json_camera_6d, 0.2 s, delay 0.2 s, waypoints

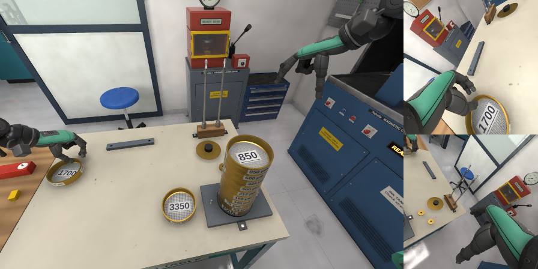R 271 -135 472, -1 74 67, -64 -52 57, 96, tips 15 -12 123, 24 105 124, 6 106 125, -10 40 66, -21 39 60. L -449 79 599, 0 73 69, -57 57 -60, 19, tips 15 -29 124, 24 -64 125, 7 -64 125, -10 -40 66, -21 -39 59. Base. Camera 1321, 2 -74 -67
{"right": {"position": [0.271, -0.135, 0.472], "rotation": [-0.771, 0.418, -0.480, -0.636, -0.522, 0.568], "gripper": 0.096, "thumb": [0.015, -0.012, 0.123], "index": [0.024, 0.105, 0.124], "middle": [0.006, 0.106, 0.125], "ring": [-0.010, 0.040, 0.066], "little": [-0.021, 0.039, 0.060]}, "left": {"position": [-0.449, 0.079, 0.599], "rotation": [0.825, 0.390, -0.409, -0.565, 0.566, -0.600], "gripper": 0.019, "thumb": [0.015, -0.029, 0.124], "index": [0.024, -0.064, 0.125], "middle": [0.007, -0.064, 0.125], "ring": [-0.010, -0.040, 0.066], "little": [-0.021, -0.039, 0.059]}, "base": [0.000, 0.000, 0.000]}

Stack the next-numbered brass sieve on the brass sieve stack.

{"right": {"position": [0.272, -0.136, 0.471], "rotation": [-0.772, 0.419, -0.478, -0.636, -0.523, 0.568], "gripper": 0.096, "thumb": [0.015, -0.012, 0.123], "index": [0.024, 0.105, 0.124], "middle": [0.005, 0.106, 0.125], "ring": [-0.010, 0.041, 0.066], "little": [-0.021, 0.038, 0.062]}, "left": {"position": [-0.451, 0.095, 0.613], "rotation": [0.826, 0.386, -0.411, -0.564, 0.562, -0.605], "gripper": 0.008, "thumb": [0.015, -0.036, 0.123], "index": [0.023, -0.061, 0.125], "middle": [0.006, -0.062, 0.125], "ring": [-0.010, -0.040, 0.066], "little": [-0.021, -0.039, 0.058]}, "base": [0.000, 0.000, 0.001]}
